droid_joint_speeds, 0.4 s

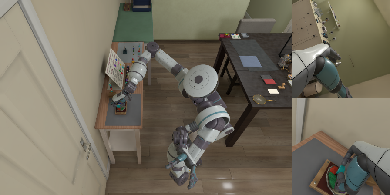R joints -23 122 55 119 61 -64 80, 750 -278 53, 3 -1 -100, 98 -20 3, 14, tips 24 34 133, 26 81 135, 9 55 78. L joints 77 24 9 142 -53 -99 103, 523 553 419, 77 62 17, 61 -79 11, 119, tips 21 13 152, 30 -130 154, 6 -130 154. Torso joints 289. Base. Camera 768 845 1434, -16 -63 -76, -97 25 -1

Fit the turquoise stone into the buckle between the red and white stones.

[-0.02, -0.01, -0.01, 0.03, -0.08, 0.00, 0.07, 1.00, 0.000, 0.000, 0.000, 0.000, 0.000, 0.000, 0.000, 0.000, 0.000, 0.00, 0.00, 0.00, 0.00, 0.00, 0.00, 0.00, 0.00, 0.000, 0.000, 0.000, 0.000, 0.000, 0.000, 0.000, 0.000, 0.000, 0.000, 0.000, 0.000, 0.000]
